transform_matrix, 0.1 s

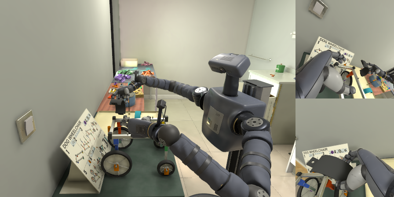R 579 -321 1089, 31 76 -57, 93 -36 1, 59, tips 15 10 124, 23 85 125, 7 85 125, -10 42 56, -22 42 51. L 551 74 1158, -19 -96 -22, -98 19 3, 81, tips 15 1 124, 24 -95 125, 6 -95 125, -10 -40 66, -21 -39 60. Base. Camera 697 804 1523, -24 -91 -35, -97 25 1
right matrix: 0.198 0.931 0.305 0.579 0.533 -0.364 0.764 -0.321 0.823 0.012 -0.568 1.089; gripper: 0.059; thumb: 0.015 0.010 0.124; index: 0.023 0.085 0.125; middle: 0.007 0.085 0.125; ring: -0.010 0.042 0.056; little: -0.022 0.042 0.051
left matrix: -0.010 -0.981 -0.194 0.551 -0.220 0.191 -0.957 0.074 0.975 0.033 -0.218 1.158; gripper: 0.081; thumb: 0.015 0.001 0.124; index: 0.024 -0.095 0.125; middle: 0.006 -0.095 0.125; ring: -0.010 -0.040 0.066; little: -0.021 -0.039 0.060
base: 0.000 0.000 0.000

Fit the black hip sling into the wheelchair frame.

right matrix: 0.163 0.925 0.344 0.577 0.402 -0.381 0.832 -0.285 0.901 0.002 -0.434 1.119; gripper: 0.045; thumb: 0.016 0.033 0.122; index: 0.023 0.074 0.124; middle: 0.006 0.072 0.123; ring: -0.011 0.042 0.056; little: -0.021 0.042 0.051
left matrix: 0.007 -0.979 -0.205 0.559 -0.067 0.204 -0.977 0.026 0.998 0.021 -0.064 1.163; index: 0.024 -0.094 0.125; little: -0.022 -0.039 0.059
